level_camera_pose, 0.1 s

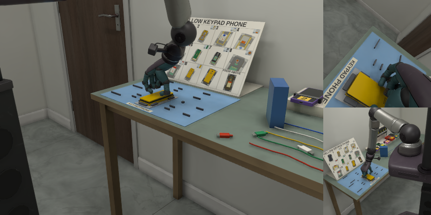R -26 347 977, 1 100 -7, -70 6 71, 24, tips 16 19 106, 17 72 108, 7 44 73, -10 40 65, -21 39 59. Base. Camera 366, -1 37 93, 100 2 0
R494587494501600493430506571024t500500500i500500500m500500500r500500500l500500500 B500500500

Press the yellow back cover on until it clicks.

R494586495501600494430505571020t500504500i500498500m500500501r500500501
